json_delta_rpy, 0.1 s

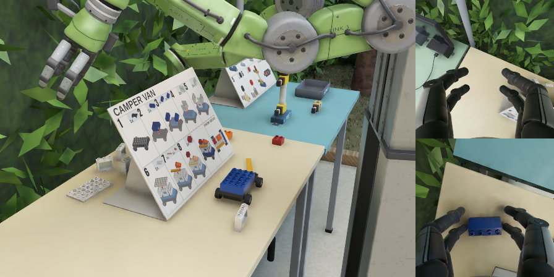R 493 -458 20, 0 -17 -99, -100 -3 0, 70, tips 18 -43 147, 18 43 147, -18 42 147, -18 -42 147. L 580 241 378, 56 6 -82, 10 -100 0, 59, tips 18 38 147, 18 -37 147, -18 -37 147, -18 38 147. Base. Camera 187 1032 629, 13 -91 -40, -99 -14 0

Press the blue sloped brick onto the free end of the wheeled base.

{"right": {"grip": 0.49, "thumb": {"thumb_x": 0.0, "thumb_y": 1.4, "thumb_z": 0.0}, "index": {"index_x": 0.0, "index_y": -2.4, "index_z": 0.0}, "middle": {"middle_x": 0.0, "middle_y": -1.6, "middle_z": 0.0}, "ring": {"ring_x": 0.0, "ring_y": 1.9, "ring_z": 0.0}}}
